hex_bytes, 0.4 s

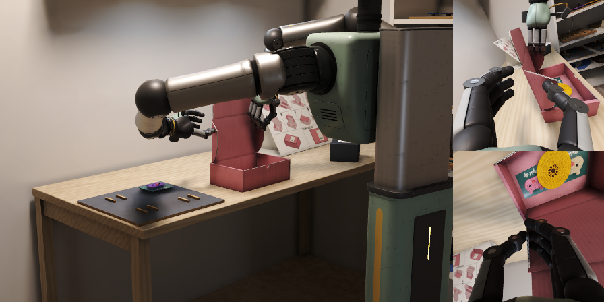R 122 375 2204, -11 97 23, -89 0 -46, 0, tips 0 -10 144, 23 3 146, 0 6 147, -23 6 147. L -76 354 2065, 68 12 73, 64 40 -66, 49, tips 0 33 145, 23 -33 147, 0 -33 147, -23 -33 147. Base. Camera 563, 0 21 98, 100 1 0

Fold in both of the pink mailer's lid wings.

800800800800800800FFF80080080080080080080080080080080080074A82388F62F9CC3AB9908008157F3800800800800800800800800800800800800
